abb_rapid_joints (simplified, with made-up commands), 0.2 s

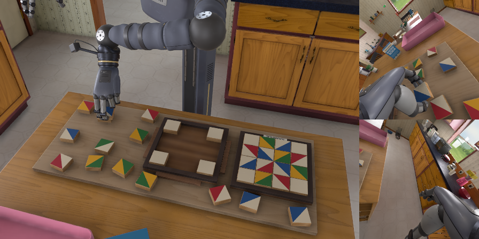R joints 101 50 -79 124 71 -92 73, 484 -158 263, 0 0 -100, 100 0 0, 96, tips 15 -12 123, 21 106 124, 4 106 125, -13 107 122, -28 104 102. L joints 94 46 -107 114 53 -92 117, 530 242 82, 1 0 -100, -70 -71 0, 41, tips 15 -18 124, 24 -74 125, 7 -74 125, -10 -43 56, -22 -42 51. Torso joints 758. Base. Camera 873 974 754, -49 -55 -68, -75 67 0
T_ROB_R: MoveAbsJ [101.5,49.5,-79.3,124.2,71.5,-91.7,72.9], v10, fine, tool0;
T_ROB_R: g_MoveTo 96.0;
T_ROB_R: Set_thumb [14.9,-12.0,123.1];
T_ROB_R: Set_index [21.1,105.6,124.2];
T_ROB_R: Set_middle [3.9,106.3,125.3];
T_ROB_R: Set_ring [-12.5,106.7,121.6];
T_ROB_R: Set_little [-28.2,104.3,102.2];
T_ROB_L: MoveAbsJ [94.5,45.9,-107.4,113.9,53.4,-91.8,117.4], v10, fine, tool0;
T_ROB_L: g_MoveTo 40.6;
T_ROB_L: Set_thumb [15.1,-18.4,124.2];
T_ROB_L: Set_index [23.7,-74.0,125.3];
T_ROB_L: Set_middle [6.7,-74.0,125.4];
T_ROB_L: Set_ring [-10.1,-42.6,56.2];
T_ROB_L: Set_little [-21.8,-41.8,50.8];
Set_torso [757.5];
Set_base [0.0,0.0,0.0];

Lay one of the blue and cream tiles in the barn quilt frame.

T_ROB_R: MoveAbsJ [101.5,49.5,-79.3,124.2,71.5,-91.8,72.9], v10, fine, tool0;
T_ROB_L: MoveAbsJ [95.8,53.7,-109.2,120.0,49.7,-86.1,108.9], v200, fine, tool0;
T_ROB_L: g_MoveTo 25.1;
T_ROB_L: Set_thumb [15.9,-30.0,122.3];
T_ROB_L: Set_index [23.1,-68.9,124.4];
T_ROB_L: Set_middle [5.8,-69.0,123.4];
T_ROB_L: Set_ring [-10.2,-42.6,56.2];
T_ROB_L: Set_little [-21.4,-41.6,51.0];
